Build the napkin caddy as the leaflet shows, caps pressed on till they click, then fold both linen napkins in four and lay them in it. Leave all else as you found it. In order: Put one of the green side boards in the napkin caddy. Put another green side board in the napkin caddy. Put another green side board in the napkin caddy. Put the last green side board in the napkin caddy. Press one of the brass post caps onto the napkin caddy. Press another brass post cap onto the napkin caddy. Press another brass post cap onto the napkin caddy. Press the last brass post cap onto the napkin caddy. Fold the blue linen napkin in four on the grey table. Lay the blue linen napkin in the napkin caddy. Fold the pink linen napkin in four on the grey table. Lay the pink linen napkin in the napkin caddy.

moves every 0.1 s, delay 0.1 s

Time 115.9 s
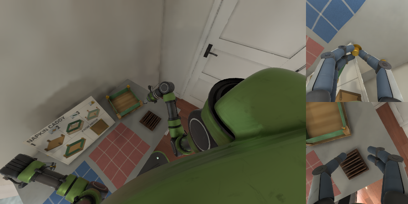C557 R496668361481593532589502546050t500466646i512533647m488533647e542656277 L346684252505600501400505492007t500511645i512486646m488489646e436655220

L562487547500517499500
L557488552500519499500
L553489557500520499500
L549490561500521499500
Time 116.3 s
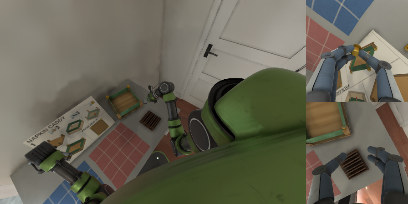C557 R495668362481593532589502546050t500466646i512533647m488533647e541656277 L367680267506600499401506511007t500511645i512486646m488489646e445656217

L547490563501521499500
L546490564501521499500
L547491564501521499500t500489496i500511496
L547492564500520500500
